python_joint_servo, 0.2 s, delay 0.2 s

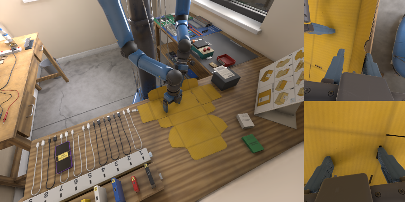R joints -24 9 83 0 -92 11, 458 -46 15, 0 0 -100, 23 -97 0, 90. L joints -26 -25 117 8 -63 -73, 347 52 58, 39 -34 -86, -90 5 -43, 39. Torso joints 732. Base. Camera 882 -307 688, -59 19 -78, 38 92 -6
right.servo_j([-0.421, 0.164, 1.440, -0.001, -1.601, 0.185])
right.gripper.move(0.090)
left.servo_j([-0.459, -0.433, 2.049, 0.143, -1.091, -1.268])
left.gripper.move(0.039)
torso.move(0.732)
base.move(0.000, 0.000, 0.000)

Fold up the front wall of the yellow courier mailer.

right.servo_j([-0.419, 0.161, 1.426, 0.002, -1.589, 0.180])
left.servo_j([-0.415, -0.254, 2.023, 0.125, -1.420, -1.239])
left.gripper.move(0.036)
